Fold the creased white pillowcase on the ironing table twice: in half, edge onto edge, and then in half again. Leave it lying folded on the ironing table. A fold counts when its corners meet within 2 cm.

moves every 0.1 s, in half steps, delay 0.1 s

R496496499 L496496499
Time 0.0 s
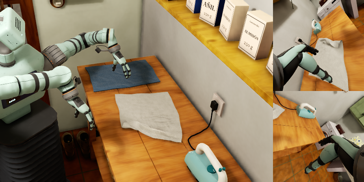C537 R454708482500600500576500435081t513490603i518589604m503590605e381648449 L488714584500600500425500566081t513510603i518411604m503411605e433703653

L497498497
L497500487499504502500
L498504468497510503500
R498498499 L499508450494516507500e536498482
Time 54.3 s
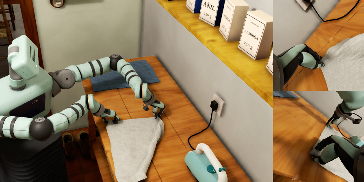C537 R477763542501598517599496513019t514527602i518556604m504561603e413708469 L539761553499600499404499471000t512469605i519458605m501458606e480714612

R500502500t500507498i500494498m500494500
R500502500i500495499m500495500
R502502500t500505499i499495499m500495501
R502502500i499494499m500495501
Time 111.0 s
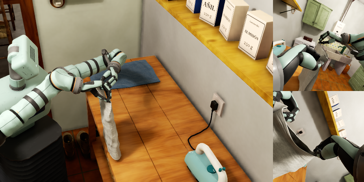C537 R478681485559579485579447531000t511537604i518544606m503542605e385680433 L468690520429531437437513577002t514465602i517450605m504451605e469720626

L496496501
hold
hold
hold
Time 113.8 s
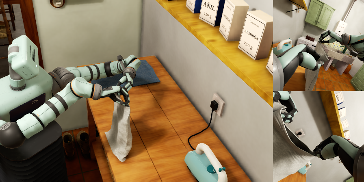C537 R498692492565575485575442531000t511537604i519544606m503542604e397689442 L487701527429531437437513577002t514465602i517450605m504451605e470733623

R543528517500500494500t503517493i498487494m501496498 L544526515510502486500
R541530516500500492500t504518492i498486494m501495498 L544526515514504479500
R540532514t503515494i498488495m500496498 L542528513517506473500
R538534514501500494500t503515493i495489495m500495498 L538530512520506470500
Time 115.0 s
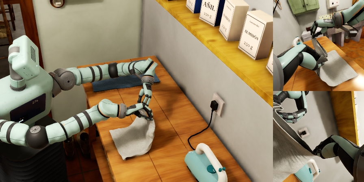C537 R523720501573567486567433531000t511540603i519543605m503543605e411710461 L513729535458585469457511589002t514465602i517450605m504450605e477729616

R505530503501500494500t503505498i498493498 L501528502518506469500
R501520502501500496500 L500518500517506473500
R498510500 L498510500514504479500
R498502500500500498500t503508497i499492497m500496498 L498502500509502488500
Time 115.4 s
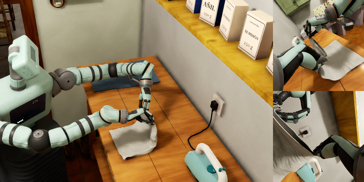C537 R525726501575564486565431531000t510539603i518543606m503543605e412717463 L515736535476595482463508593002t514465602i517450605m504450605e477729615

Rt504510496i499491496m500495498 L496498501
Rt504512495i499490495
Rt504514494i498488495m501495497
Rt504516493i498487494m501494497
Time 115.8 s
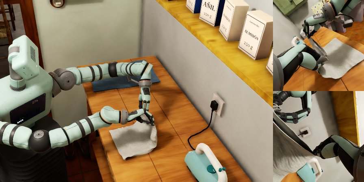C537 R525727501576564486565430530000t511540603i518543606m503542605e412718463 L515736535479597485464506593002t514465603i517450605m504450605e477728616

Rt505517492i499485493
hold
hold
hold
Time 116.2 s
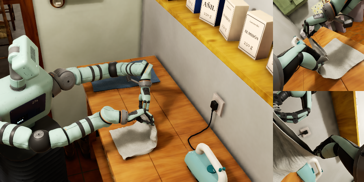C537 R525727501576564486565430530000t510540603i517544606m503542605e412718463 L515736535479597485464506593002t514465603i517450605m504450605e477728616

Rt505517492
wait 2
R489498495502500500500 L492496498500500498500
R482500491505500503500 L486498497
R473504485509500506500 L479500493501502496500
R466510481511500507500 L474500487503502495500
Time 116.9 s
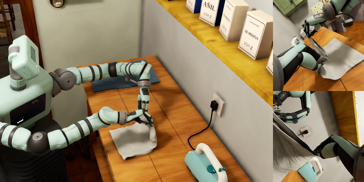C537 R523727500574566488566430528000t510540603i517544606m503542605e411718461 L514737535480597485464507593002t514465603i517450605m504450605e477728616

R462518478511498507500 L469502484
R461524476511498507500 L467504484503500497500
R465530477510500509500e480518464 L469506484503500497500
R468536478510500509500e483518471 L469508484503502497500
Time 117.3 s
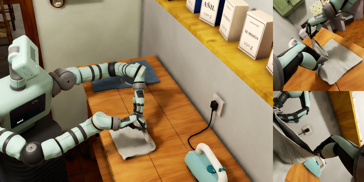C537 R515733496571570494569432523000t510540603i517545606m503542605e407723452 L508738531483598488464505593002t514465603i517451605m504450605e476728617

R472538481513500507500e482524475 L469510484501502496500
R476540482513500507500 L471514483501500496500e502516492
R479542484510498509500t505514494i500486494m501495497 L475516484503500497500e505516489
R481544485510498509500t504508497i500490496m501497498 L477516484503502497500
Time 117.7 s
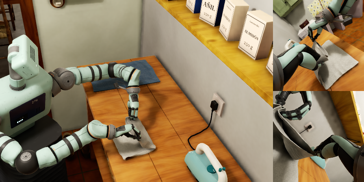C537 R510742491567575500573434517000t510540603i517544606m503542605e403728445 L502741527486598489465505594002t514465603i517451605m504451605e476729616

R487542486511500507500t503506498i499492497 L481518485503502497500
R490536489511500507500 L484518488501502496500
R493526494509500506500 L490512491501500496500
R495514497507500504500 L493508496503500497500
